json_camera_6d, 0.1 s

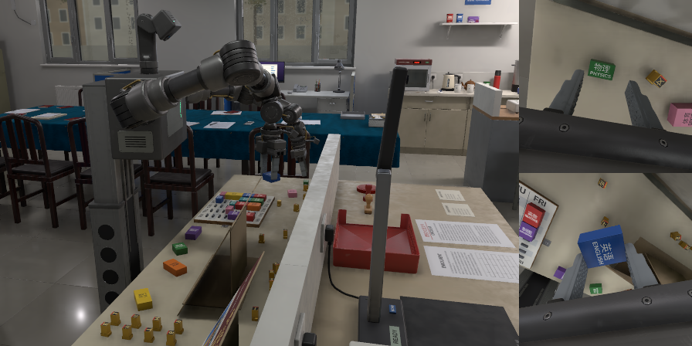R 31 3 1565, -4 97 24, 58 22 -78, 48. L 213 -5 2231, 22 95 24, -16 27 -95, 54. Base. Camera 678, 0 -96 -28
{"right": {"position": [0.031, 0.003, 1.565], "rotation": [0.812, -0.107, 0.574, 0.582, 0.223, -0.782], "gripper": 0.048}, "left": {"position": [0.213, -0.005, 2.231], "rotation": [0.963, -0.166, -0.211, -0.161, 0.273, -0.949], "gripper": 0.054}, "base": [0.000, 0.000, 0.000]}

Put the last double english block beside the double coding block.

{"right": {"position": [0.019, 0.031, 1.630], "rotation": [0.677, -0.134, 0.723, 0.734, 0.186, -0.653], "gripper": 0.039}, "left": {"position": [0.219, -0.003, 2.236], "rotation": [0.962, -0.176, -0.207, -0.154, 0.275, -0.949], "gripper": 0.054}, "base": [0.000, 0.000, -0.001]}
